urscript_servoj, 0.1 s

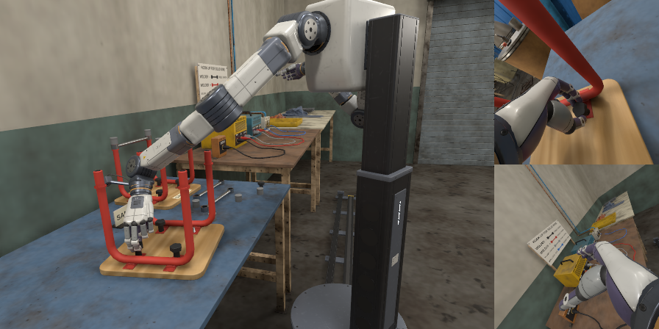R joints 14 23 -10 135 -9 -69 106, 569 -232 1261, 85 46 -25, 50 -86 11, 96, tips 15 -12 123, 21 106 124, 4 106 125, -13 107 122, -28 104 102. L joints 3 54 -18 50 36 -80 131, 250 708 780, 0 0 -100, 83 -55 0, 25, tips 15 -25 124, 23 -66 125, 6 -65 125, -9 -40 61, -21 -39 55. Torso joints 851. Base. Camera -559 958 1201, 74 -62 -25, -65 -76 -4
servoj([0.2402, 0.4059, -0.1701, 2.3631, -0.1644, -1.2037, 1.8547]) # right
rq_move(0) # right
set_thumb([0.015, -0.012, 0.123]) # right
set_index([0.021, 0.106, 0.124]) # right
set_middle([0.004, 0.106, 0.125]) # right
set_ring([-0.013, 0.107, 0.122]) # right
set_little([-0.028, 0.104, 0.102]) # right
servoj([0.0531, 0.9466, -0.3064, 0.8648, 0.6242, -1.3985, 2.2851]) # left
rq_move(188) # left
set_thumb([0.015, -0.025, 0.124]) # left
set_index([0.023, -0.066, 0.125]) # left
set_middle([0.006, -0.065, 0.125]) # left
set_ring([-0.009, -0.040, 0.061]) # left
set_little([-0.021, -0.039, 0.055]) # left
set_torso([0.851])
set_base([0.000, 0.000, 0.0000])

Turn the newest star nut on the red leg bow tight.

servoj([0.2403, 0.4045, -0.1718, 2.3615, -0.1673, -1.2033, 1.8551]) # right
servoj([-0.1803, 1.0549, -0.3383, 1.1141, 0.5626, -1.1507, 2.1353]) # left
rq_move(227) # left
set_thumb([0.016, -0.041, 0.120]) # left
set_index([0.023, -0.058, 0.123]) # left
set_middle([0.006, -0.058, 0.122]) # left
set_ring([-0.009, -0.040, 0.059]) # left
set_little([-0.021, -0.039, 0.053]) # left
